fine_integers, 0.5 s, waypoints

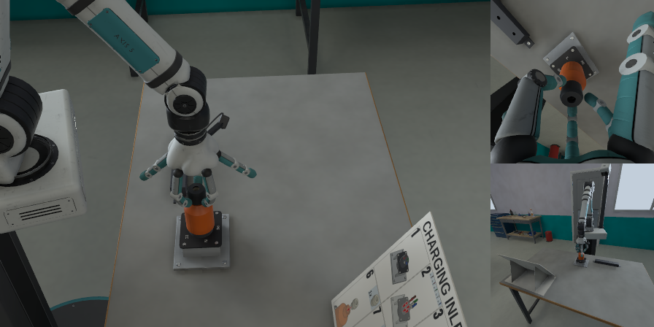R 380 -83 161, -1 0 -100, -27 -96 0, 44, tips 0 -29 146, 111 -36 131, 18 24 146, -18 24 147, -110 -36 132. Base. Camera 262 -932 1035, 18 70 -69, 96 -28 -3
37969,-8288,16129,-31074,4352,96,4355,0,-2926,14624,11138,-3616,13061,1786,2425,14640,-1760,2424,14657,-11012,-3574,13179,0,0,0

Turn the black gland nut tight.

37823,-8292,16097,-29055,-12004,117,4354,0,-2932,14632,11292,-3666,12908,1801,2464,14631,-1763,2445,14653,-11286,-3632,12888,-2,10,1
